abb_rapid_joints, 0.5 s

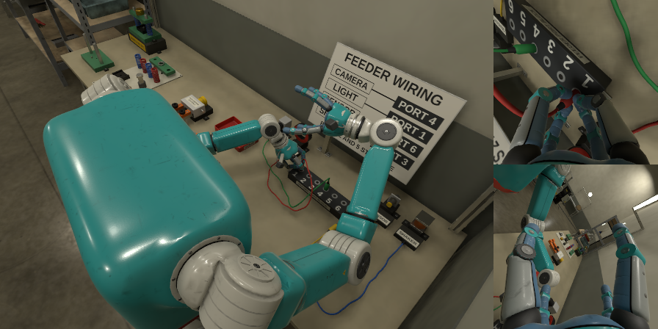R joints 51 10 -14 82 110 -84 22, 428 34 417, -39 92 -7, 88 40 24, 126, tips 0 -73 123, 72 0 123, 0 72 123, -72 0 123. L joints 27 7 -15 79 30 -69 16, 549 104 53, 40 -43 -81, -90 -1 -44, 5, tips 0 3 121, 16 0 121, 0 -15 121, -5 0 123. Torso joints 600. Base. Camera -38 -397 902, 38 54 -75, 82 -57 1
T_ROB_R: MoveAbsJ [51.3,9.9,-14.0,81.6,109.7,-84.5,21.7], vmax, fine, tool0;
T_ROB_R: g_MoveTo 126.1;
T_ROB_R: Set_thumb [0.0,-72.6,123.2];
T_ROB_R: Set_index [72.4,0.0,123.3];
T_ROB_R: Set_middle [0.0,72.4,123.3];
T_ROB_R: Set_ring [-72.4,0.0,123.3];
T_ROB_L: MoveAbsJ [27.4,6.7,-15.4,78.9,29.7,-69.5,15.8], vmax, fine, tool0;
T_ROB_L: g_MoveTo 5.3;
T_ROB_L: Set_thumb [0.0,3.3,120.8];
T_ROB_L: Set_index [16.3,0.0,121.0];
T_ROB_L: Set_middle [0.0,-15.5,121.2];
T_ROB_L: Set_ring [-5.2,0.0,122.7];
Set_torso [600.5];
Set_base [0.0,0.0,0.0];

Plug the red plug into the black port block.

T_ROB_R: MoveAbsJ [51.5,9.9,-14.0,81.3,109.8,-84.6,21.5], vmax, fine, tool0;
T_ROB_L: MoveAbsJ [27.6,6.5,-15.5,77.2,29.8,-69.1,15.6], vmax, fine, tool0;
T_ROB_L: g_MoveTo 0.0;
T_ROB_L: Set_thumb [0.0,-17.6,104.2];
T_ROB_L: Set_index [-14.3,2.0,98.3];
T_ROB_L: Set_middle [0.0,15.5,99.2];
T_ROB_L: Set_ring [27.9,0.0,91.8];
